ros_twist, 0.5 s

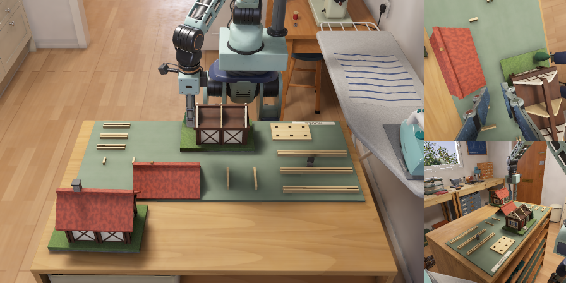R 516 -189 193, -3 -1 -100, -100 -1 3, 28. Base. Camera 1638 -92 1069, -75 -2 -66, -2 100 0

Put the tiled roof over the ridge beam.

twist: {linear: {x: 0.193, y: -0.127, z: -0.100}, angular: {x: 0.00, y: 0.00, z: 0.00}}
gripper: {position: 0.028}
cmd_vel: {linear: {x: 0.000, y: 0.000}, angular: {z: 0.000}}
